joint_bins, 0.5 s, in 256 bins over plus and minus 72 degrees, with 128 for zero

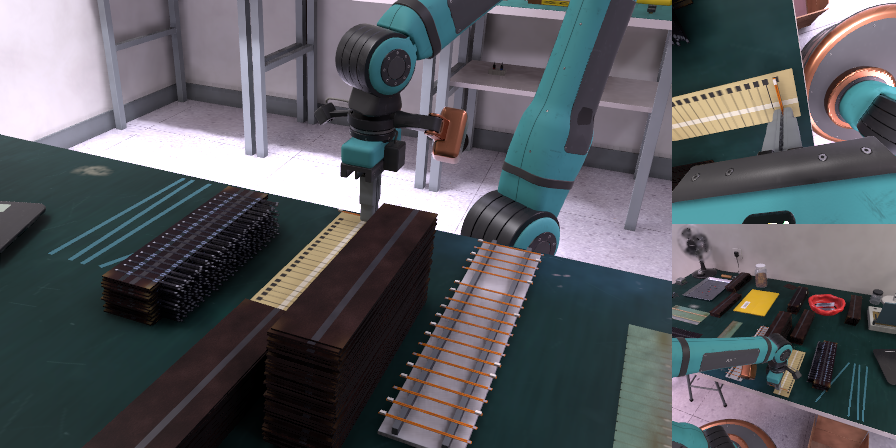R joints 34 -23 140 0 63 -121, 323 -180 25, 0 0 -100, -100 6 0, 2. Camera 1165 100 470, -82 -33 -47, -37 93 1

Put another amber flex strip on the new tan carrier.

128 129 129 128 126 128 0
